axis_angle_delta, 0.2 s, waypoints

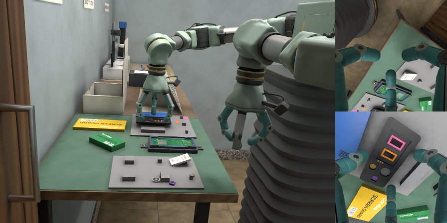R 543 -161 906, 0 0 -100, 1 100 0, 78, tips 0 -47 147, 41 23 147, -41 24 147. L 359 214 965, 0 0 -100, 47 88 0, 36, tips 0 26 133, 22 -13 133, -22 -13 133. Base. Camera 599 846 1235, -10 -95 -29, -99 8 7

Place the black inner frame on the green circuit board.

right position: 0.0 0.0 -0.8; rotation: 0.34 -0.70 -0.63 0.3; gripper: 7.8; thumb: 0.0 -0.1 0.0; index: 0.0 0.0 0.0; middle: 0.0 0.0 0.0
left position: 0.0 0.0 0.0; gripper: 3.6; thumb: 0.0 0.1 0.0; index: 0.0 0.1 0.0; middle: -0.1 0.0 0.0
base: 0.0 0.0 0.0
